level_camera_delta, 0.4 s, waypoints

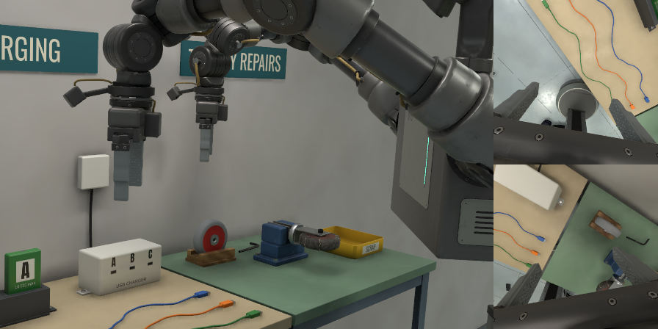R -82 211 1556, 0 100 0, 1 0 100, 110. L -170 195 1025, 0 100 0, 1 0 100, 110. Base. Camera 1352, 1 15 99, 100 -6 0

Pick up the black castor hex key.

R502500501500500500500 L502498501500500500500 B500500397
